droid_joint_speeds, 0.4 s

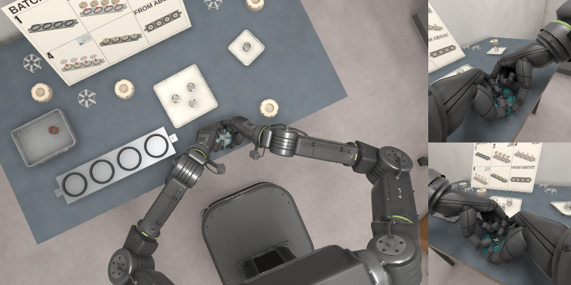R joints 28 37 -56 111 32 -44 71, 466 -7 22, -7 66 -75, 100 9 -1, 34, tips 13 7 105, 11 70 105, 6 38 53, -9 36 47, -18 35 43. L joints 35 33 -57 107 46 -50 44, 464 -4 22, -18 -46 -87, -92 40 -2, 7, tips 14 -25 90, 14 -54 92, 5 -36 63, -8 -34 56, -18 -33 50. Torso joints 700. Base. Camera 411 63 1149, 4 -3 -100, -39 -92 1

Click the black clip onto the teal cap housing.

[0.00, 0.01, 0.01, 0.05, -0.01, -0.03, 0.02, 0.76, 0.000, 0.000, 0.000, 0.000, 0.000, 0.000, 0.000, 0.000, 0.000, 0.000, 0.000, 0.000, 0.000, 0.000, 0.000, 0.09, 0.36, 0.19, 0.38, 0.33, -0.18, 0.02, 0.72, 0.005, -0.001, -0.003, 0.001, 0.001, -0.004, 0.000, 0.000, 0.000, 0.000, 0.000, 0.000, 0.000, 0.000, 0.000, 0.002, 0.000, 0.000, 0.000]
